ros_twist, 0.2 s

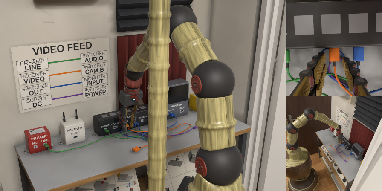R 660 163 829, 21 7 -97, 34 -94 0, 34. Camera -718 362 1498, 92 -18 -36, -19 -98 0

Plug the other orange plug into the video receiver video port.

twist: {linear: {x: -0.053, y: -0.019, z: 0.056}, angular: {x: -0.03, y: -0.01, z: 0.22}}
gripper: {position: 0.034}
